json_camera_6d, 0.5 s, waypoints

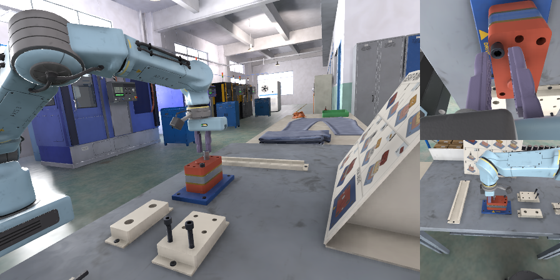R -25 24 634, 8 98 18, 93 0 -38, 17. Camera 237, -8 -98 -18
{"arm": {"position": [-0.025, 0.024, 0.634], "rotation": [0.369, -0.197, 0.908, 0.926, -0.004, -0.377], "gripper": 0.017}}

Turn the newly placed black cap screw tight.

{"arm": {"position": [-0.024, 0.025, 0.628], "rotation": [-0.546, -0.106, 0.831, 0.834, -0.160, 0.527], "gripper": 0.017}}
